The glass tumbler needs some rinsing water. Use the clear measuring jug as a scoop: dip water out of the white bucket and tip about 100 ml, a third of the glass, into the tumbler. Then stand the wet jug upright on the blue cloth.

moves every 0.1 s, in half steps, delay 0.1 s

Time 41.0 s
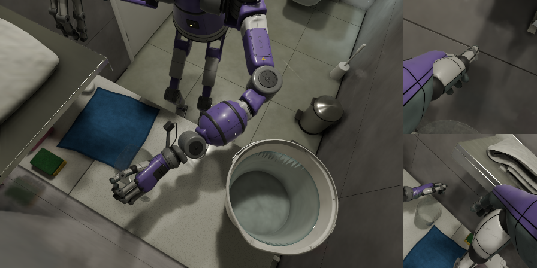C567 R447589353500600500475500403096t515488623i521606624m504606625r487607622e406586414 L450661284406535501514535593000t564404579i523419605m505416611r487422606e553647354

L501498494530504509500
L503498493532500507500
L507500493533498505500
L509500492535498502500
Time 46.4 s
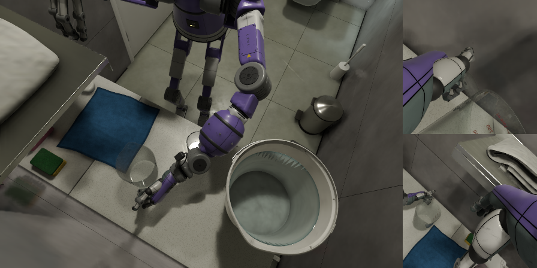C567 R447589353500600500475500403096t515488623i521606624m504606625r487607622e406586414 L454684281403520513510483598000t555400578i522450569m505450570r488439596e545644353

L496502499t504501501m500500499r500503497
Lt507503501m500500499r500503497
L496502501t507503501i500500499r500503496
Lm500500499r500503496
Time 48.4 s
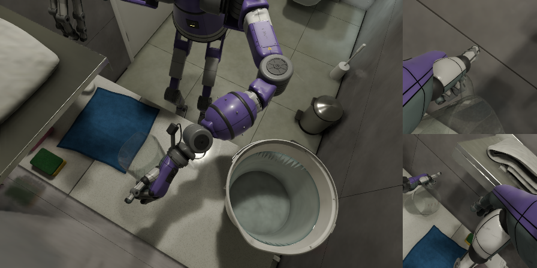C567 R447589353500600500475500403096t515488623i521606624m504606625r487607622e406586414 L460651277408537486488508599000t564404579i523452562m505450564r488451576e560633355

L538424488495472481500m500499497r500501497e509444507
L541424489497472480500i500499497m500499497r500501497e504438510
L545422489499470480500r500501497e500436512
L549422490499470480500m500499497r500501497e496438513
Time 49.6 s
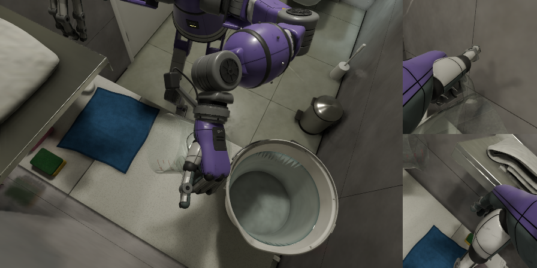C567 R447589353500600500475500403096t515488623i521606624m504606625r487607622e406587414 L500608267455576453452524584000t566405579i523453559m505452560r488453565e560603363

L595492474510506472500m500499497e509494505
L597504472508508474500m500499497r500500497e513500504
L596514470504510477500i500499497m500499497e516510499
L594524470503510479500m500499497r500500497e520518497
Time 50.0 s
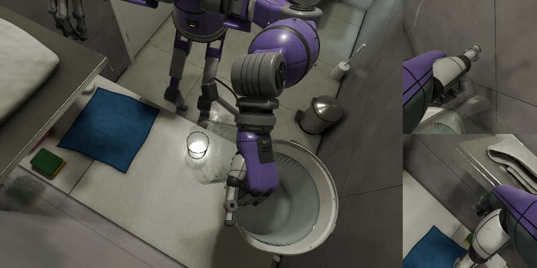C567 R447589353500600500475500403096t515488623i521606624m504606625r487607622e406587414 L521608262469586460461527588000t566405579i523453559m505453559r488453562e563603363

L590528471501508480500m500499497e520518499
L589532473499506480500m500499497r499499498
L575532477497506482500m500499497r499499498
L560528482496504487500m500499497r500499497
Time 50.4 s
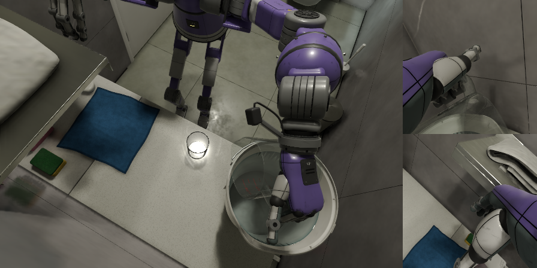C567 R447589353500600500475500403096t515488623i521606624m504606625r487607622e406586414 L541614256479590462471532590000t566405579i523453558m505454558r488453560e567607363

L544522487496502488500m500499497
L527514491497502492500t498499501m500499497
L513506496m500499497r500499497
L504502499500500498500
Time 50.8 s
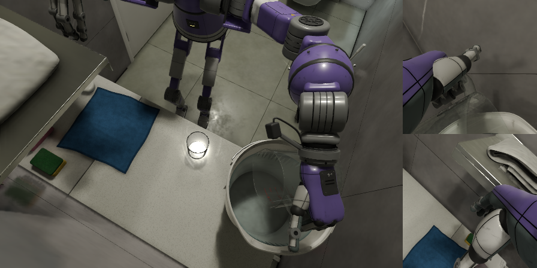C567 R447589353500600500475500403096t515488623i521606624m504606625r487607622e406587414 L549619253484590459475536590000t568406579i523454558m505454557r488453559e570610363

L500500500m500499497r499499497
Li501499497
Lr500499497
L500504500m500499497
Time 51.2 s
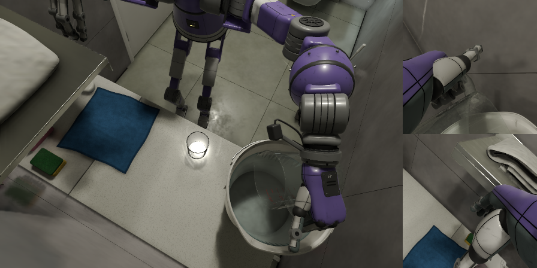C567 R447589353500600500475500403096t515488623i521606624m504606625r487607622e406586414 L550619253485590459475537590000t569406579i523454558m505454556r487454558e570610363

L500512500r500499497
L500524500497502496500
L500540500495502495500m500498497
L500554500493504495500i500498498r500499497
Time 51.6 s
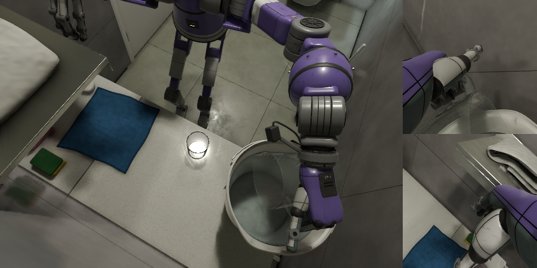C567 R447589353500600500475500403096t515488623i521606624m504606625r487607622e406586414 L550622253486590458477538589000t569406579i523454557m505455555r488455557e574613363

L500564498493504493500e532524507
L500566498493504493500e527524506
L500562498495504495500r500499497e521524505
L500554500495504495500e519524505
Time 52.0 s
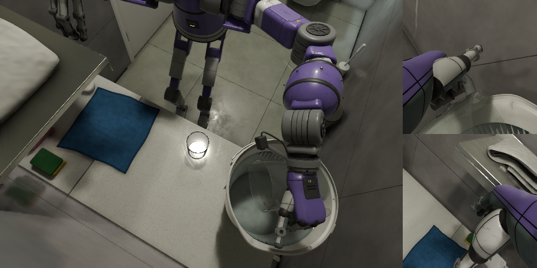C567 R447589353500600500475500403096t515488623i521606624m504606625r487607622e406587414 L550636252489588453481544588000t569406579i523454557m505455554r488455556e580618365

L500546500e512518502
L502540500e506514499
L500530500m500498498
L500524502
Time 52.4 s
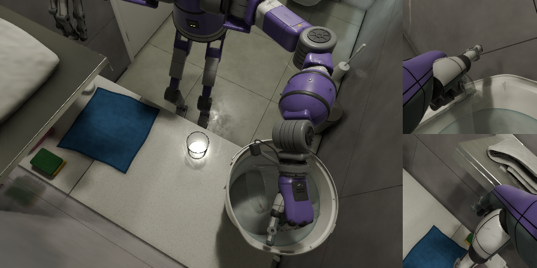C567 R447589353500600500475500403096t515488623i521606624m504606625r487607622e406587414 L550646252490587452483546587000t569406579i523454557m505455554r488455555e582622365

L500516500500500502500r500499497
L500510500
L502502500499500504500
L502496500499500504500i500498498m500499498r499499498
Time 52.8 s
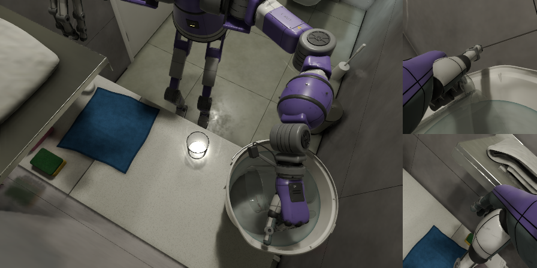C567 R447589353500600500475500403096t515488623i521606624m504606625r487607622e406587414 L550648252489587452482546587000t569406579i523455557m505455554r488456554e582623365

L502492500499500504500
L500486500
L500482500500500502500r500499498
L500478500500500502500
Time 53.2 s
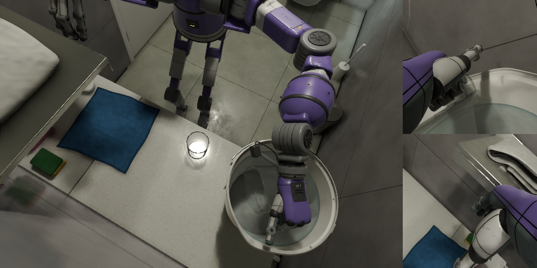C567 R447589353500600500475500403096t515488623i521606624m504606625r487607622e406587414 L550646252486586451481546587000t569406579i523455557m505455554r487456554e583622365

L500478500
L500476502
L500474502500500502500i500499500m500499500r500499500
L500474500
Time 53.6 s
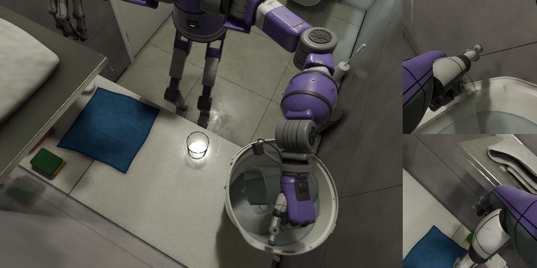C567 R447589353500600500475500403096t515488623i521606624m504606625r487607622e406587414 L550642252486586451481546587000t569406579i523455557m505456554r488456554e582621366

L500476500
L500474502502500502500
L502472502503500504500i500498497m500498497r500499497
L502470502501500508500r500499496
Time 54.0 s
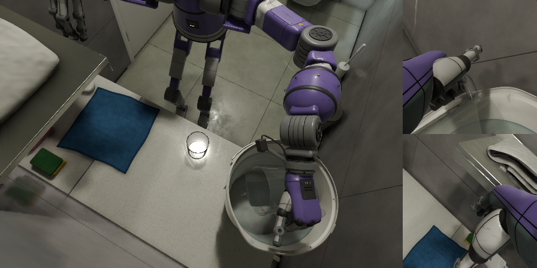C567 R447589353500600500475500403096t515488623i521606624m504606625r487607622e406587414 L550636252484586451480545587000t568406579i523455558m505455555r488456555e581619365

L504466501500500514500e498486502
L506462501499500516500e501486504
L506460501497498519500
L511456502493496521500
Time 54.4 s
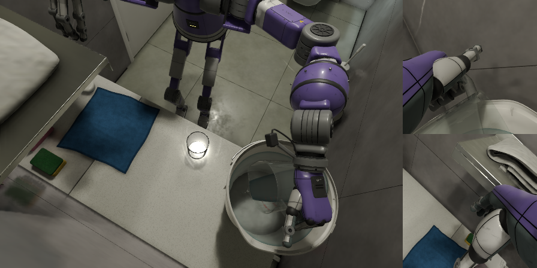C567 R447589353500600500475500403096t515488623i521606624m504606625r487607622e406586414 L551629252475583450475544586000t568406579i522455557m505456553r488456553e582617366

L513452506489496522500
L515444508487494522500
L517442507484492523500
L515444506483490521500
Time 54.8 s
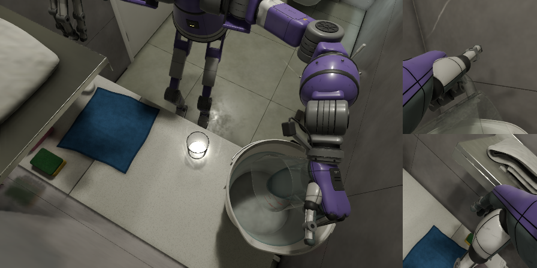C567 R447589353500600500475500403096t515488623i521606624m504606625r487607622e406587414 L553618252464573442464546581000t568406579i522455557m505456553r488456553e586617369

L515448506485492519500
L511458506488494514500e510494509
L509474505491496510500e507492507
L502486502495498505500
